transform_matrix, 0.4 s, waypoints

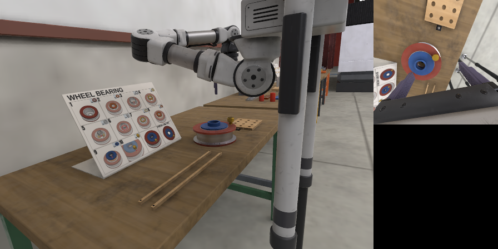R 425 -258 210, 1 0 -100, -89 -46 0, 110. Base. Camera 37 624 324, 56 -79 -25, -82 -56 -7
matrix: 0.464 -0.886 0.005 0.425 -0.886 -0.464 -0.003 -0.258 0.005 -0.003 -1.000 0.210; gripper: 0.110
base: 0.000 0.000 0.000

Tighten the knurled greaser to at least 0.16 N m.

matrix: 0.464 -0.886 0.002 0.425 -0.886 -0.464 0.000 -0.257 0.001 -0.002 -1.000 0.139; gripper: 0.072
